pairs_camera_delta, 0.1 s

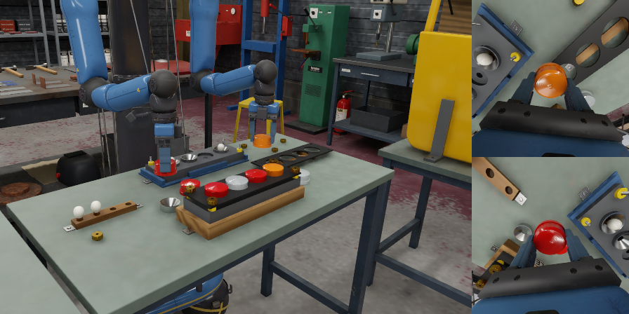R -196 18 1141, -3 94 35, -14 -35 92, 57. L 90 -63 1383, -2 94 35, 98 9 -19, 57. Base. Camera 525, 3 -94 -35

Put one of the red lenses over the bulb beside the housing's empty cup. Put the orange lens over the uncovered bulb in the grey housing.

R: position x=-2 y=-20 z=+45 rotation rx=+0.4 ry=+0.0 rz=+0.0 grip=-6 | L: position x=-47 y=-8 z=+9 rotation rx=+0.0 ry=-0.1 rz=+0.4 grip=-8
